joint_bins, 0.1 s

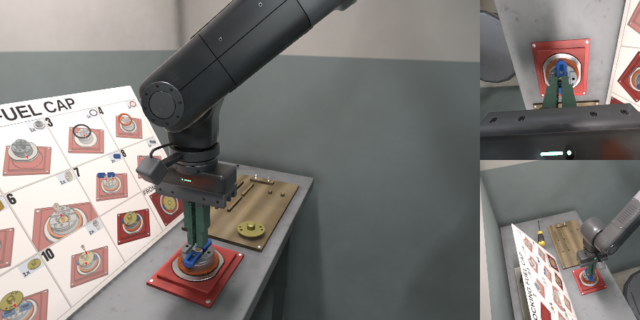R joints -24 47 83 0 51 -78, 568 154 63, 0 0 -100, 98 21 0, 5. Torso joints 469. Base. Camera 295 455 344, 51 -78 -35, -83 -56 2

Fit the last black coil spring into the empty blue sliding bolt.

126 130 127 128 127 130 14 128 128 128 128
